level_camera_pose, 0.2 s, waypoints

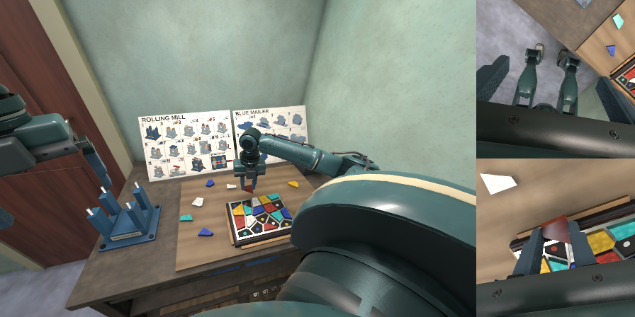R 39 447 449, 0 100 1, 99 0 10, 32. L -286 197 174, 0 100 0, 75 0 66, 110. Base. Head -41 35. Camera 533, 0 57 82, 100 0 0
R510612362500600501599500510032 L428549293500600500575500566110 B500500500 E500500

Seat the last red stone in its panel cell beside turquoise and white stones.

R509612352500600500600500506000
